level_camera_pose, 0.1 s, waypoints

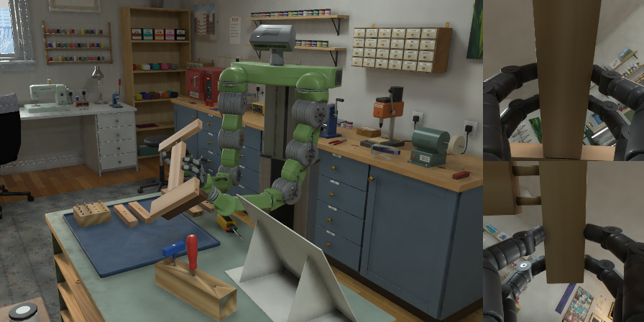R -260 400 1567, -47 -75 -47, -3 -51 86, 32, tips 18 -23 145, 18 25 145, -18 25 145, -18 -23 145. L -207 439 1423, -62 -68 -40, -79 54 30, 42, tips 18 30 145, 18 -28 144, -18 -28 144, -18 30 145. Base. Camera 747, 0 28 96, 100 -2 0
R435600642453425453497449586032t500500500i500500500m500500500r500500500 L448610606438432460421554530042t500500500i500500500m500500500r500500500 B500500500

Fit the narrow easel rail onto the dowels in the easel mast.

R435602638453425453497448586018t500545471i500440449m500440451r500557453 L448609606438432461421555529028t500452473i500560456m499560457r501438454
